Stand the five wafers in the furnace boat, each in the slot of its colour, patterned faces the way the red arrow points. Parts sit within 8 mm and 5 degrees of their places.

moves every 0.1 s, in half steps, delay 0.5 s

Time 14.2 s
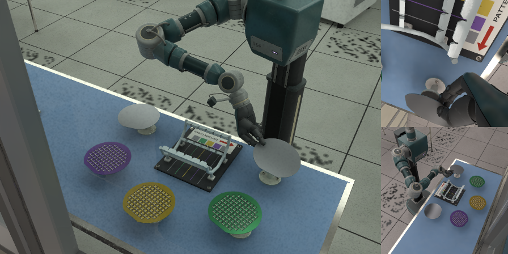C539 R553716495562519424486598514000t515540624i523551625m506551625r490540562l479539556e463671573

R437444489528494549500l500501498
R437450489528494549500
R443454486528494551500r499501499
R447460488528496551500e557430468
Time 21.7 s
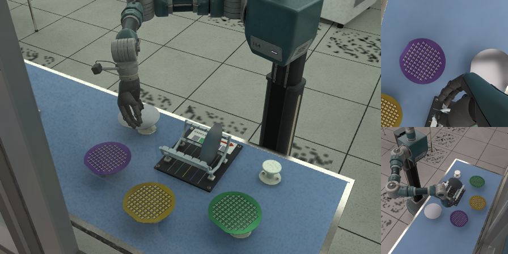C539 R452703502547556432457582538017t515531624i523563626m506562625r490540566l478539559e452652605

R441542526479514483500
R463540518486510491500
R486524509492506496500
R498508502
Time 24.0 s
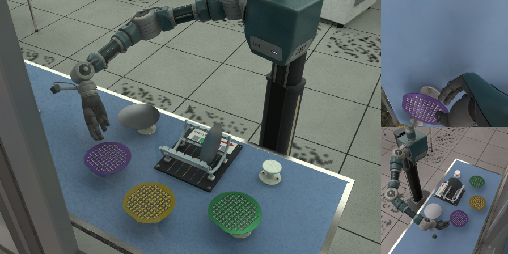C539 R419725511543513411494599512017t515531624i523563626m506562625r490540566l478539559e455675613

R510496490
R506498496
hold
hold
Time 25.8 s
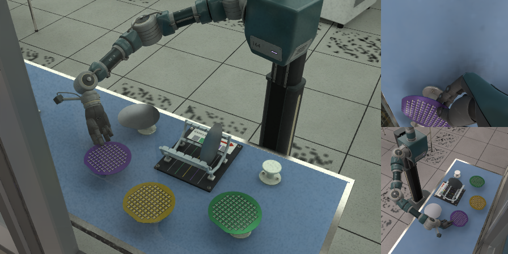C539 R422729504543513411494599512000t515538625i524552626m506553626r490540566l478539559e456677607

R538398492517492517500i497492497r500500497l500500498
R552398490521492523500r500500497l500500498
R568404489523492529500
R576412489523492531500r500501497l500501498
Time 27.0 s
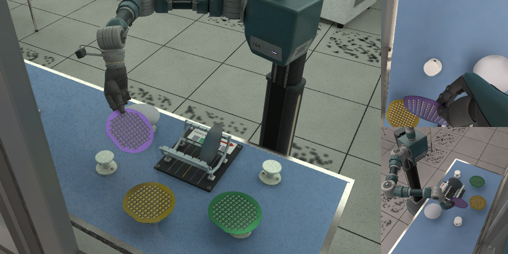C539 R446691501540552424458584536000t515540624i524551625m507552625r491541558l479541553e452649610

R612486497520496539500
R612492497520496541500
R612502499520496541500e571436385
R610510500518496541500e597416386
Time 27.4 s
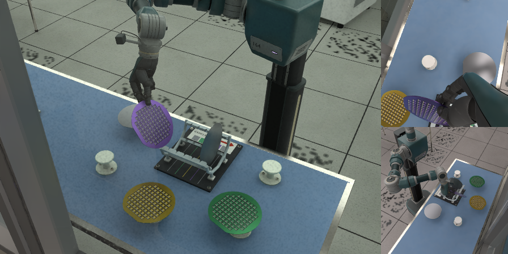C539 R466683500525571435437563545000t515540624i524551625m507552625r490542556l478542551e454637600

R596518502516498541500e610422393
R582526503514498537500e604456402
R560534504511500528500e583482423
R538536502507500518500e558498446
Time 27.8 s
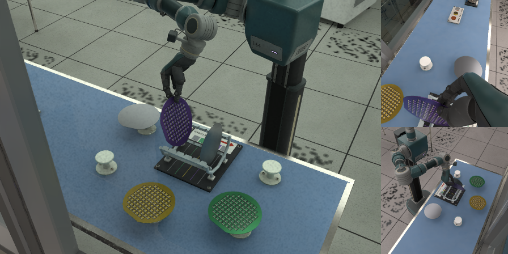C539 R487680500504584446422536550000t515540624i524551625m507552625r490543556l478542551e461626580

R518524503504500510500
hold
hold
hold
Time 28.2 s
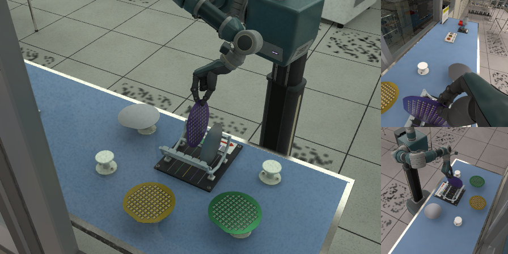C539 R506684501480587456414506551000t515540624i524551626m507552625r490543556l478542551e481612558

hold
hold
hold
hold
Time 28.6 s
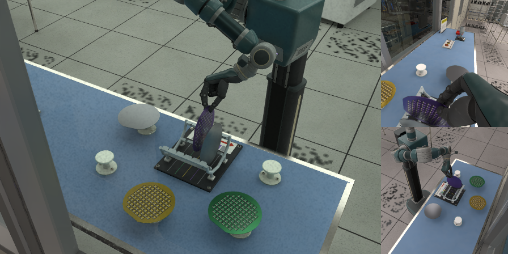C539 R511689501472587459414497551000t515540624i524551626m507552625r490543556l478542551e490612551

R502502500
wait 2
R504498502
Ri498492497l501499501
hold
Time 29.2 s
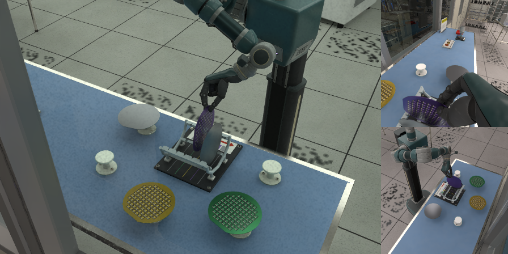C539 R510689502472587459414497551000t515540624i524551626m507552625r490543556l478542551e489612551

hold
Rl501499501
hold
Rl501499501
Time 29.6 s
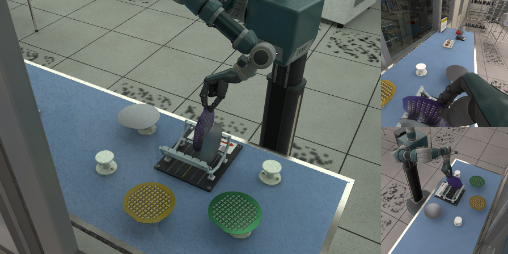C539 R511689502472587459414497551000t515540624i524551626m507552625r490543556l478542551e489612551

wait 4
R502510498500502500500e494516494
R502520498498504500500e493532486
R504526496498506500500e491538484
R504526498500506500500e491538484
R504526500500504500500e491538486
R502526500e490536490
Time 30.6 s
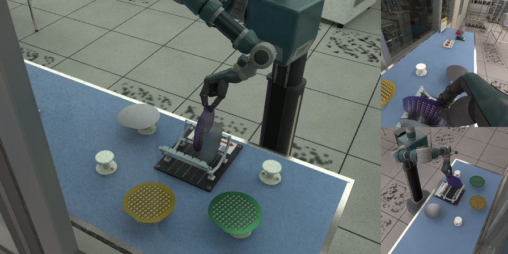C539 R511689502472587459414497551000t515540624i524551626m507552625r490543556l479540552e489612551

R502526502e490536492
R502526502e490536492
R502522502e490534494
R502520500e492534494
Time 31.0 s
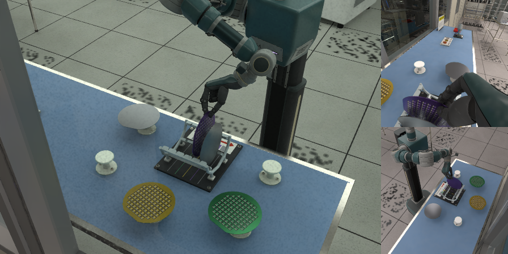C539 R511694501471587460416497555000t515540624i524551626m507552625r490543556l479540552e488618548

R504518502e490534496
R504512502e490530498
R502506502
R502502500
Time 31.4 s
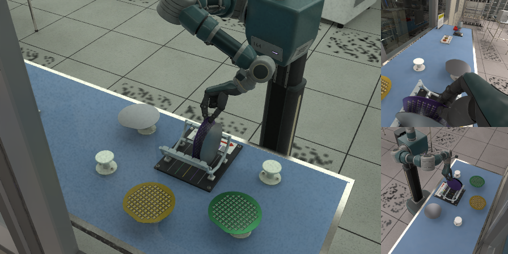C539 R511700501471587460416498555000t515540624i524551626m507552625r490543556l479540552e486626546

hold
hold
R502500502t501508497i499496498m500496498l500499501
R504500502t501500500i500499500m500499500l500500501
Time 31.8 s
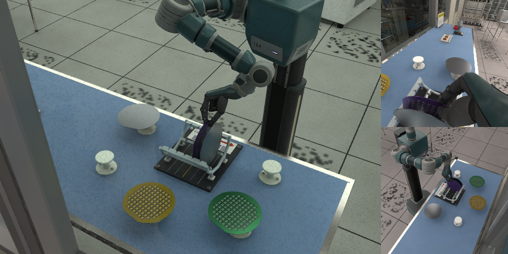C539 R511703501471587460416498555000t515540624i524551626m507552625r490543556l479540552e484632545

Rt500499500i500501500m500501500l500501500
R502498502t500499500i500502500m500502500l500501500
Rt500499500i500503500m500503500
R500492504t500498500i500503500m500503500
R502476506498500496500t500492500i500511500m500508500r500498504l501499502e496470512
R496458506496500490500t500494500i499508500r500499503l501498503e493444526
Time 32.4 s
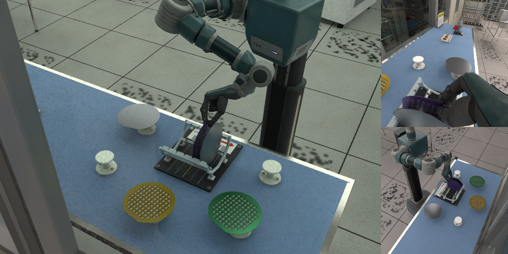C539 R511703501471587459416498555000t515539624i524552626m507553625r490543556l479539553e484633545

R480460495491500476500m499505500r500498507l501499505e470442551
R461474482487500465500r500499504l500500504e441472572
R443492468482500455500r500500504
R434504463480500453500r500500502
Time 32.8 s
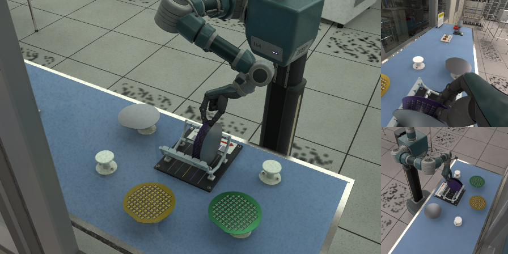C539 R511702502471587459416498555004t515537624i524555626m507556625r490543556l478540553e484632545

R428512459478500453500r500500502l500500501
R428514457476502453500
R426518457474504455500r500500502
R426522457474504455500r500499501
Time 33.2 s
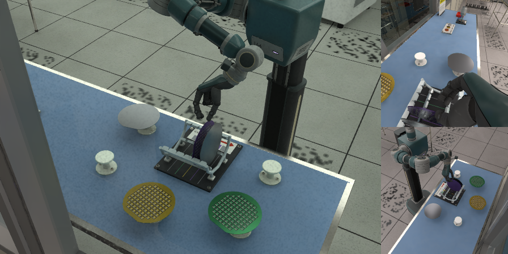C539 R506695499487587453418517554016t515532624i523562626m506562625r490541562l479539558e478623555

R426528459474504457500r500499501
R426532459474504457500
R428534459474504457500
R428538459474506457500
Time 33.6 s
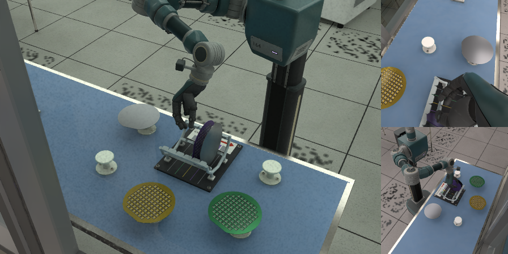C539 R492697490515579440430552550016t515531624i523562626m506562625r490541565l478539559e463632572

R430544461472506457500
R432548463470508459500
R441548466471508465500
R451548470473510469500
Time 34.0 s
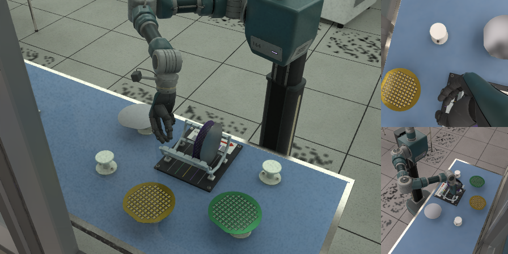C539 R477702481535559427452578540016t515531624i523562626m506562625r490540566l478539559e456645584

R467548479479508479500
R479544487487506487500
R494526494494504494500
hold
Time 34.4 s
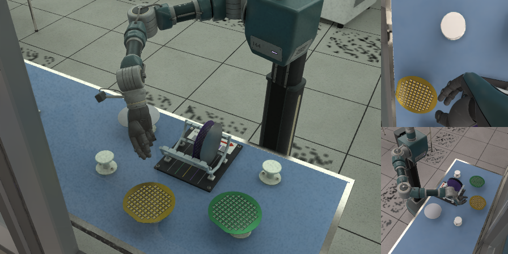C539 R462710472544532416479595524016t515531624i523562626m506562625r490540566l478539559e455661589

hold
hold
hold
hold
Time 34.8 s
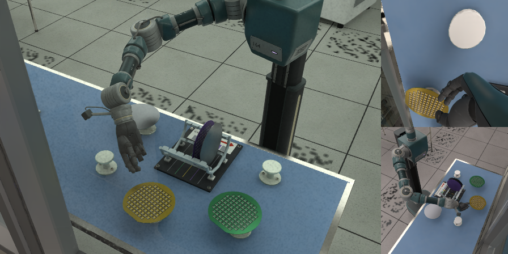C539 R455718468544514411493599513016t515531624i523562626m506562625r490540566l478539559e458673588

hold
R504496500
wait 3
R504512498
R506526494
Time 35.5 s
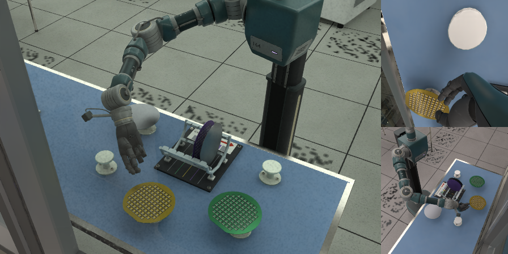C539 R455719468543514411494599512016t515531624i523562626m506562625r490540566l478539559e458674588

R508536492
R508534490
R511532486
R513526479
R515516475500500500500
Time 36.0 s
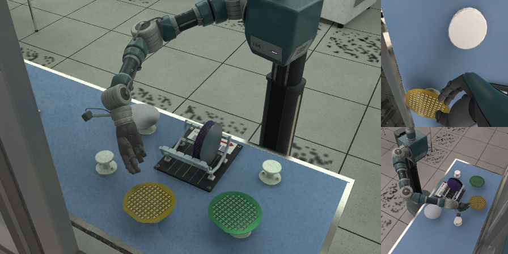C539 R455719468543514411494599512016t515531624i523562626m506562625r490540566l478539559e458675588

R515508473
R515500477
R513498481
hold
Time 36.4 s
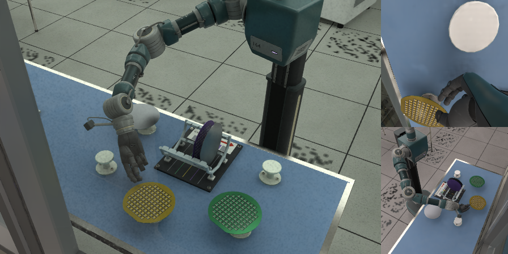C539 R456726466543514411494599512016t515531624i523562626m506562625r490540566l478539559e460678584

hold
hold
hold
hold
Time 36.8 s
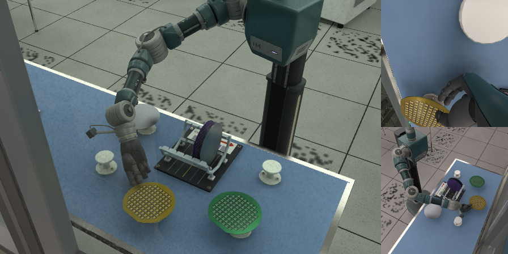C539 R458729460543514411494599512016t515531624i523562626m506562625r490540566l478539559e463680579

R504500500
hold
hold
hold
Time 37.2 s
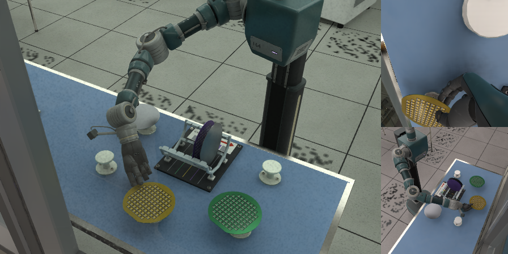C539 R459729459543514411494599512016t515531624i523562626m506562625r490540566l478539559e463680578

Rt500504500i500494499m500495500
hold
Rt500504500i500494500m500495500
Rt500504500i500496500m500495500
Rt500504500i500496500m500495500
Rt499504500i500495500m500495500
Rt499504500i500496500m500496500
Rt500501500i500499500m500499500
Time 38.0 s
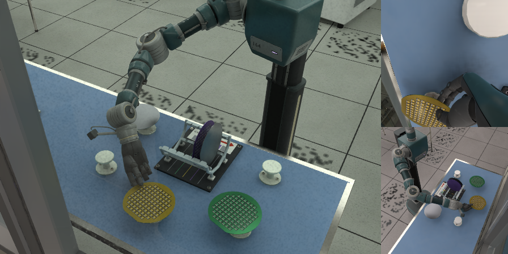C539 R459729459543514411494599512008t515535624i523557625m506558625r490540566l478539559e463680578

Rt501507497i499497498m500497498r500500499
Rt502514494i498495497m500495496r500500497l501501498
Rt502517493i498492496m499493495l501501497
Rm499493496r500500497
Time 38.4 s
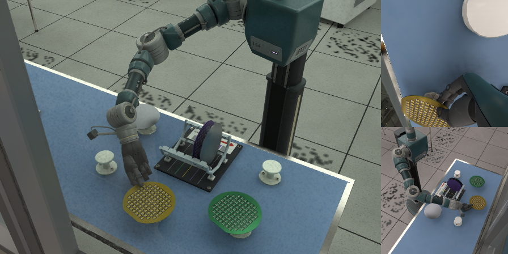C539 R459729459543514411494599512000t515538625i524553626m506553626r490540566l478539559e463680578

Rt501514495r500500497l501500498
R502494500r500500497l500500498
R504482500i498493497r500500497l500500498
R504464502500500502500
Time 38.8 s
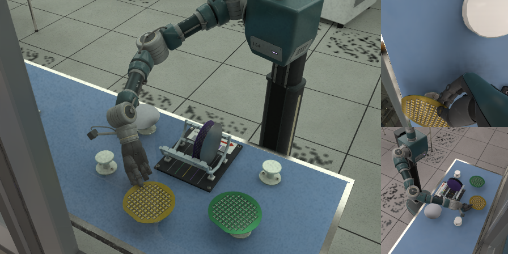C539 R459729459543514411494599512000t515540624i523552625m507552625r490540564l479539558e463680578

R506442502504498506500t502515494r500501497l500501498e486460503
R508416502508498510500e482438501
R514396503513498513500e480418499
R518386509517498519500r499501499l500501498
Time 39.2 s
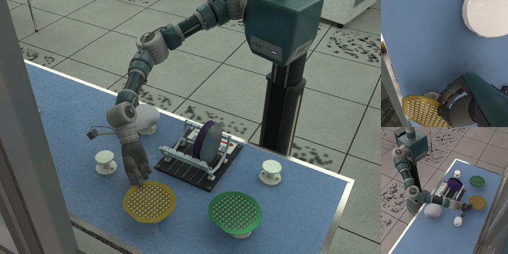C539 R459728459543514411494599512000t515540624i523552625m506552624r490540561l479540555e463680578

R525382515519498525500
R531382521521498529500
R537390529523498533500r500501499
R542398538523498535500
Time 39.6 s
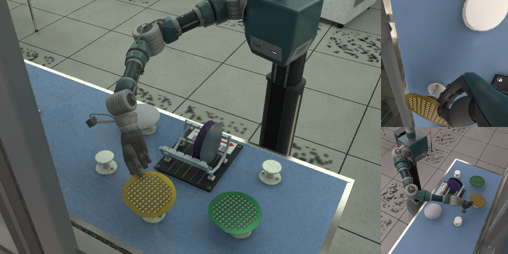C539 R460715459543519412489598516000t515541624i523552625m506552624r490541558l479541553e460672579

R548410546526498537500
R552420554526498539500
R558430558526496541500
R563442564526496543500
